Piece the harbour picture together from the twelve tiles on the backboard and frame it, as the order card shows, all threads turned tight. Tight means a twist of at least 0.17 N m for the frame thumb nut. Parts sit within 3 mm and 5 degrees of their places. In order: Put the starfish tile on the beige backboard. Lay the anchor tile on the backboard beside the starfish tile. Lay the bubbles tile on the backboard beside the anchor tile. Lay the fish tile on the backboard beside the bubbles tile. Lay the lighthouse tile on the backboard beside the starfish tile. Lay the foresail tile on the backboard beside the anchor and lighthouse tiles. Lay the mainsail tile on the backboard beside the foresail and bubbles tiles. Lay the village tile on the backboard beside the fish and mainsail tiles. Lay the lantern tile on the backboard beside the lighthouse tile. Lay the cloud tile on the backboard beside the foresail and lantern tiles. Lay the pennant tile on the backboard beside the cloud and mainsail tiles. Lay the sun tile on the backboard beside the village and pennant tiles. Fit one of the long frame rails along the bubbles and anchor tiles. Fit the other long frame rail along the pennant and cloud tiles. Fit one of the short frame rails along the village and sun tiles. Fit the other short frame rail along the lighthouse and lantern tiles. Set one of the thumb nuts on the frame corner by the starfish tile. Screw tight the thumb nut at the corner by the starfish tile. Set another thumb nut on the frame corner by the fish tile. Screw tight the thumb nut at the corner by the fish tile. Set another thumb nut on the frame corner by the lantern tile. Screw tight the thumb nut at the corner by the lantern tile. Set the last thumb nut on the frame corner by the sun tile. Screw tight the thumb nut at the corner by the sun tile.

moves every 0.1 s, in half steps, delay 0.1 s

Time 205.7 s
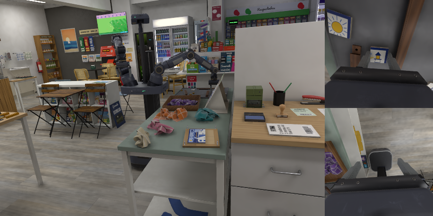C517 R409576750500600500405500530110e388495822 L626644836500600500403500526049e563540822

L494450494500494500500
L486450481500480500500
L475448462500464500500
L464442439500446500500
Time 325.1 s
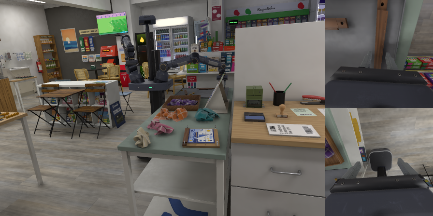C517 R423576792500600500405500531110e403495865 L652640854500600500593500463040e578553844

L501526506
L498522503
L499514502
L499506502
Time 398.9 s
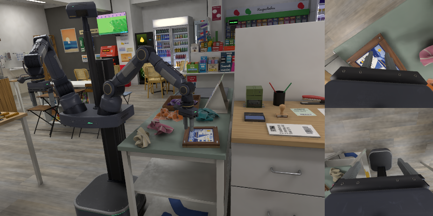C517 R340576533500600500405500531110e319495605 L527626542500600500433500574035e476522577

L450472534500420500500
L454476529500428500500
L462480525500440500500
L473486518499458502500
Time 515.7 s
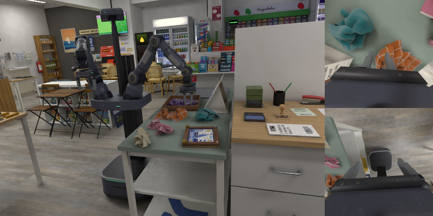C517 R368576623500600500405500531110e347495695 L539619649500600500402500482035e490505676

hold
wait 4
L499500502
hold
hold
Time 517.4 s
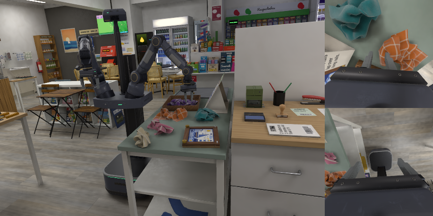C517 R371576639500600500405500531110e350495714 L542619666499600500402499480035e493505695

B442492500
B438491500
B434491499
B430491499
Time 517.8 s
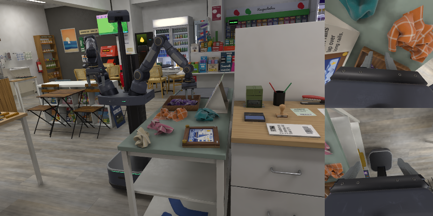C517 R375576663500600500405500531110e355495740 L546619690499600500402499480035e498505720

B429490500
B427489500
B429490500
B430491500
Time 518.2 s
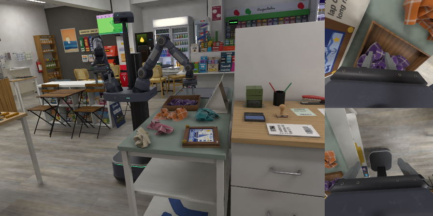C517 R380575694500600500405500531110e360495770 L552619721499600500402499481035e503505750

B430490500
B431490500
B436491500
B440492500
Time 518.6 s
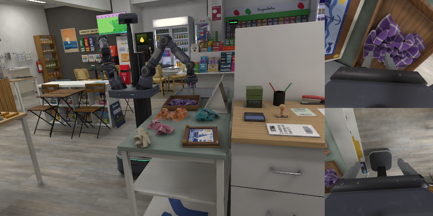C517 R384575720500600500405500531110e364495792 L556619746499600500402499481035e507505772

B446493500
B451493500
B458494500
B466495500
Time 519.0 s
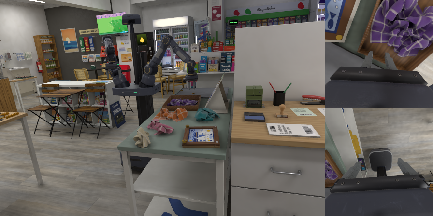C517 R389575745500600500405500531110e369495819 L561619772499600500402499481035e512505800

B473496500
B481497500
B489499500
hold
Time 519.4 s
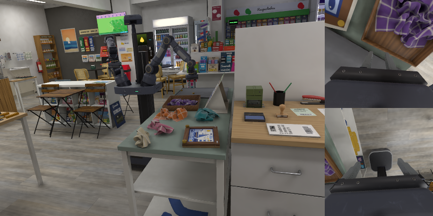C517 R391575755500600500405500531110e370495827 L562619782499600500402499481035e513505808

hold
hold
hold
hold
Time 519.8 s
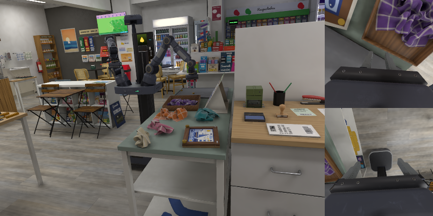C517 R391576755500600500405500531110e370495828 L563619782499600500402499481035e514505809

hold
hold
L500498507500498500500
L500498514500492500500
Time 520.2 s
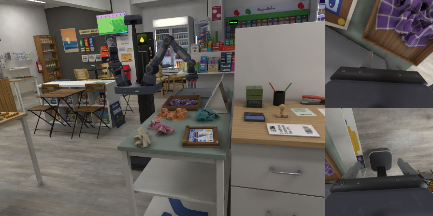C517 R391576756500600500405500531110e370495828 L563619782499600500402499481035e514505809

L503500536500480500500
L508502556500466500500
L511506580500452500500
L513510598500440500500
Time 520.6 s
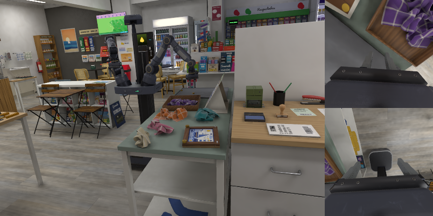C517 R391576756500600500405500531110e370495828 L564620791499600500407500463035e513505810

L513518605500434500500
L514524608500432500500
L515532614500430500500
L516536612500432500500
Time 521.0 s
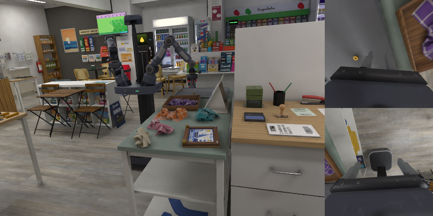C517 R391576756500600500405500531110e370495828 L568625816499600500441499420035e518507814

L514542608501434498500
L514544604501436498500
L512542590500446500500
L509534569500458500500
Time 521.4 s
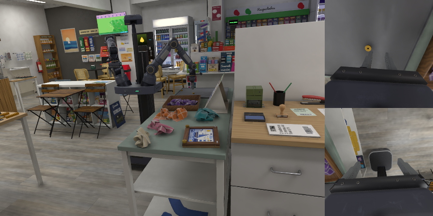C517 R391576756500600500405500531110e370495828 L571635837499600500482500402035e527514817

L505522542500474500500
L503510521501488498500
hold
L496500502500500500500
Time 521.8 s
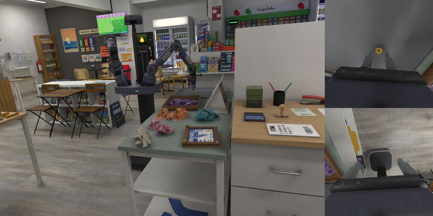C517 R391576756500600500405500531110e370495828 L572638843500600500495500400035e530517819

L497498501
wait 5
L500500500
L500504500
L499512502
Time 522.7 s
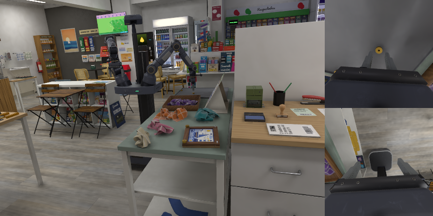C517 R391576756500600500405500531110e370495828 L572638843500600500495500400035e531518819

L499520502
L499526502
L499530502
L499528502
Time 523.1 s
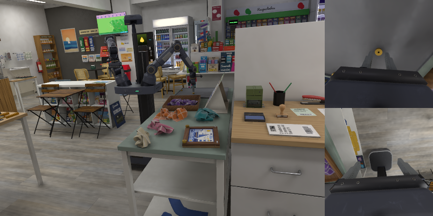C517 R391576756500600500405500531110e370495828 L572643843500600500495500400035e534521819

L499522502
L499514502
L499508502
hold
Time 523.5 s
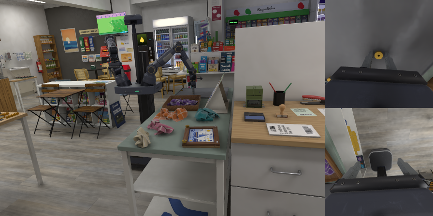C517 R391576756500600500405500531110e370495828 L572647843500600500495500400035e535523820

hold
hold
L499498502500500500481
hold
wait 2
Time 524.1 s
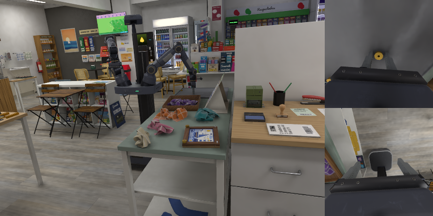C517 R391576756500600500405500531110e370495828 L572648843500600500495500400031e535524820

hold
hold
L499496502
L499490502
L499478502
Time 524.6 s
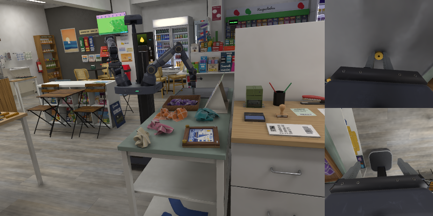C517 R391576756500600500405500531110e370495828 L572647843500600500495500400022e535523820

L499460502
L498450496500496500500
L497450486500490500500
L497452464500478500500
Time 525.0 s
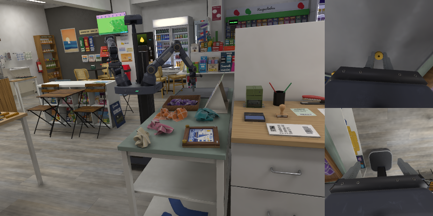C517 R391576756500600500405500531110e370495828 L572638842500600500498500400022e530517818

L498450436500460500500
L497448408500444500500
L497446390500434500500
L495450386500430500500
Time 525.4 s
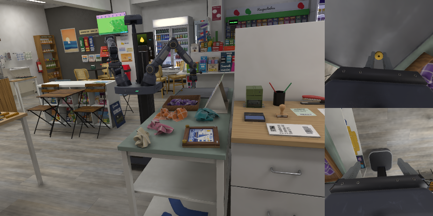C517 R391576756500600500405500531110e370495828 L571627824500600500535500406022e521511809

L496456384500428500500
L495464393499432502500
L495472407499442502500
L497482433500456500500
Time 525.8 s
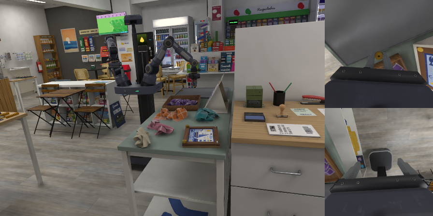C517 R391576756500600500405500531110e370495828 L571620803499600500571501429022e514508802

L498490460498474499500
L498494484498488499500
L499496497
hold
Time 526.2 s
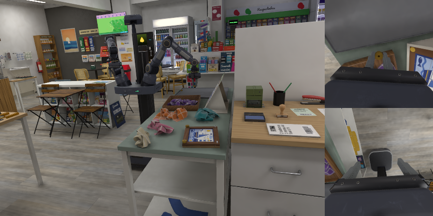C517 R391576756500600500405500531110e370495828 L571618795500600500582500443022e511508799

hold
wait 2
B502500500
B506499501
B510498502
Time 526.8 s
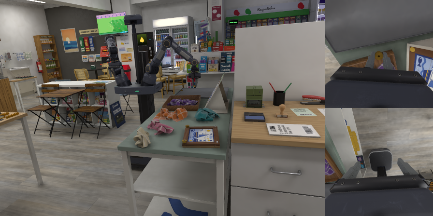C517 R391576755500600500405500531110e370495827 L570618795500600500582500443022e511508798

B514497503
B518496504
B522495505
B526494505
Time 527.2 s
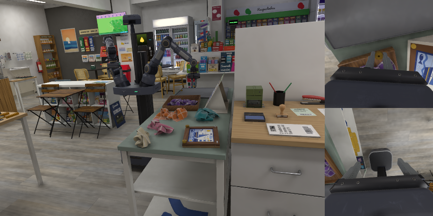C517 R388576748500600500404500530110e367495820 L567618790500600500582500443022e508508792

B530494505
B533493506
B537492508
B541492509
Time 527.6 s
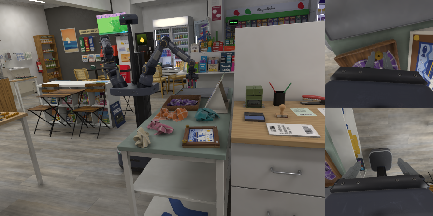C517 R383576735500600500404500528110e360495807 L562619780500600500584500445022e502508781

B544491508
B547490509
B551489510
B554489511
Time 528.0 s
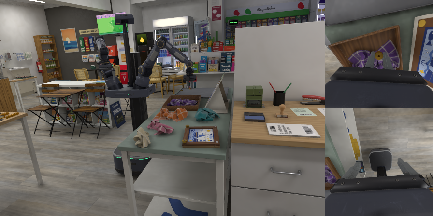C517 R378576719500600500403500526110e354495793 L555618768500600500585500447022e497508770

B556489511
B561488512
B561488512
B564487512
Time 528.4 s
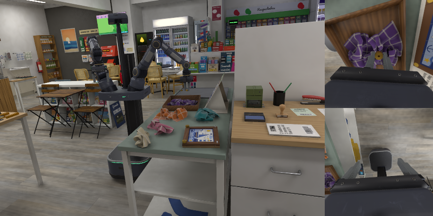C517 R370576695500600500403500522110e345495769 L546619750500600500587500450022e488508751

B566486513
B568486514
B570486514
B571486514
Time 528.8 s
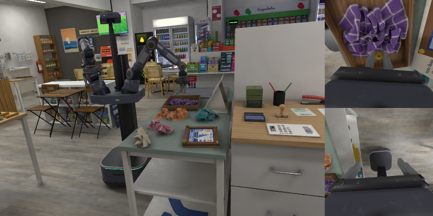C517 R362576664500600500402500518110e332495734 L535618727500600500589500454022e476508723

B573485514
B574485514
B575485515
B575485515
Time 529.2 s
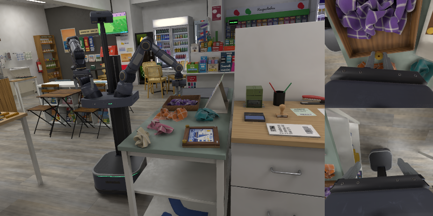C517 R356576638500600500401500514110e325495710 L526618707500600500590500457022e469508704

B576485515
B577485515
B577485515
B575485515
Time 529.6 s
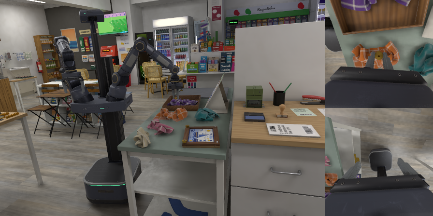C517 R350576606500600500400500510110e316495676 L517618683500600500592500461022e460508677

B577484515
B574485515
B573485514
B573485514
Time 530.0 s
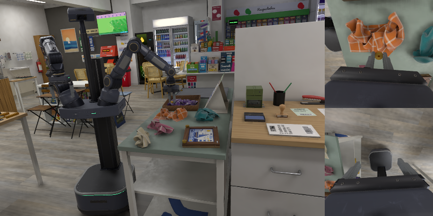C517 R345576570500600500400500505110e306495635 L508618655500600500594500466022e450508643

B571486514
B570486514
B569486514
B566487513
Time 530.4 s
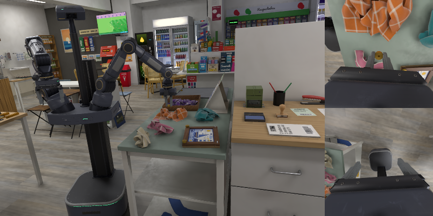C517 R343576544500600500400500501110e302495611 L503619635500600500595500469022e446508624

B565487513
B562487512
B560487512
B557488511
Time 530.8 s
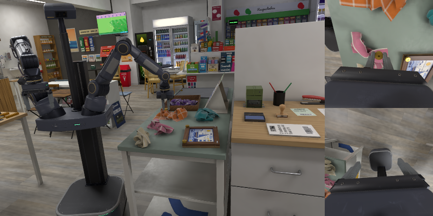C517 R341576514500600500400500497110e297495576 L497618611500600500596500473022e440508595

B554489510
B551490510
B548491510
B545491509
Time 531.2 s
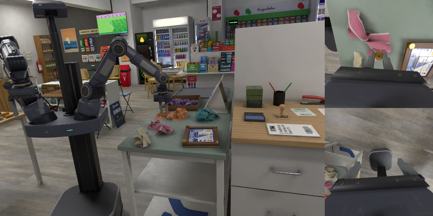C517 R341576492500600500400500494110e295495553 L494618594500600500597500476022e438508576

B541491508
B538492507
B534493507
B530494506
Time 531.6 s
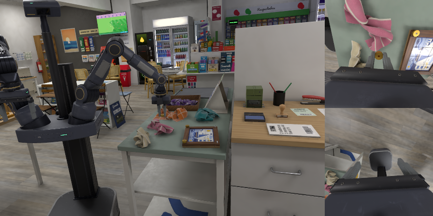C517 R341576476500600500400500492110e294495535 L492618581500600500598500478022e436508562

B526494505
B522495504
B518496504
B514497503
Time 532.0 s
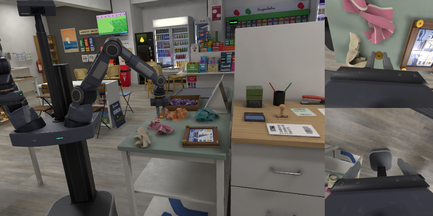C517 R341576467500600500400500491110e294495527 L491618574500600500598500479022e435508555

B510498502
B506499501
B503500501
B506501504
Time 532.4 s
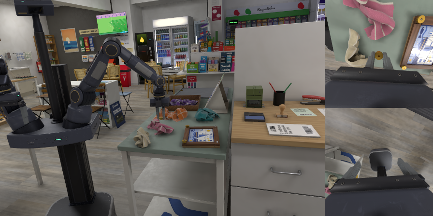C517 R341576463500600500400500490110e293495522 L490618571500600500598500480022e435508551

B514502509
B524503516
B532504521
B540506526
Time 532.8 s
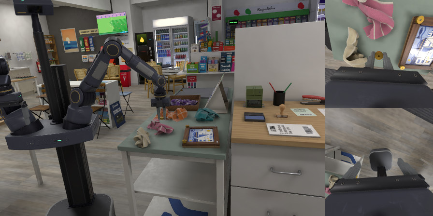C517 R347576457500600500401500487110e296495515 L492618570500600500599500483022e437508548

B548507532
B553508536
B560509540
B563510542
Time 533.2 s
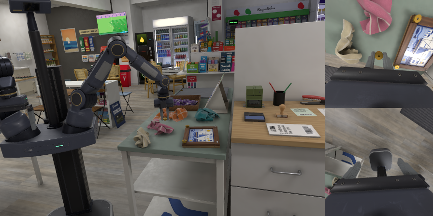C517 R363576439500600500403500477110e307495494 L497618566500600500600500493022e444508539

B567511545
B570512547
B570512547
B572512548
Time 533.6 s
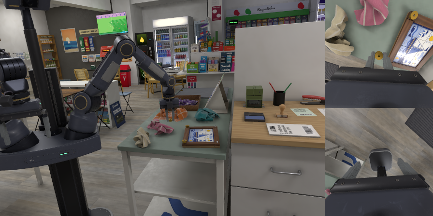C517 R393576414500600500407500463110e331495457 L506618560500600500600500508022e459508524

B568511546
B567511545
B562510542
B559509539
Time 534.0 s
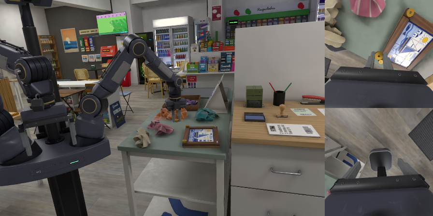C517 R422576396500600500413500451110e354495431 L515618555500600500598500521022e472508514

B554508536
B546507531
B538506525
B530504520
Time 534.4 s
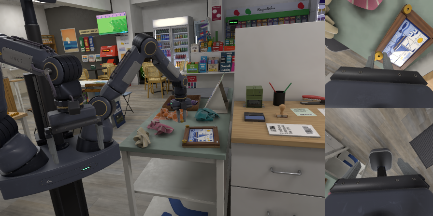C517 R444576386500600500418500443110e373495414 L521619553500600500595500530022e482508508

B523503515
B513502509
hold
hold
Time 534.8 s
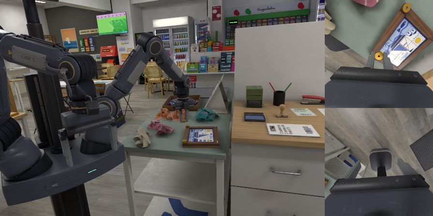C517 R451576383500600500420500440110e380495409 L523619552500600500594500533022e486508507

hold
hold
hold
hold
